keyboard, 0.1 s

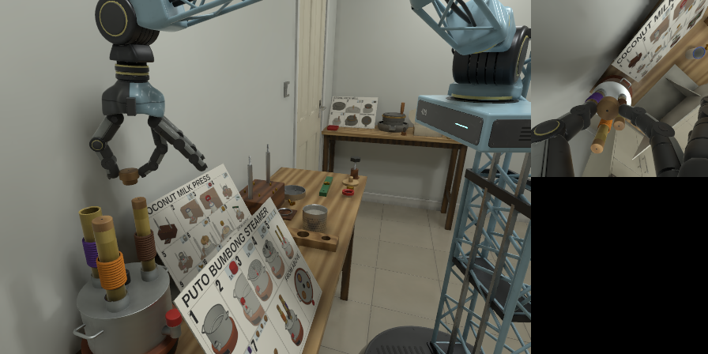R -266 209 650, -8 100 2, 96 8 26, 34, tips 0 -50 176, 30 126 156, 0 8 175, -30 126 156. Base. Camera 605, 0 34 94, 100 1 0

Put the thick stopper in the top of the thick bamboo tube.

> a11 r6 s20 x15
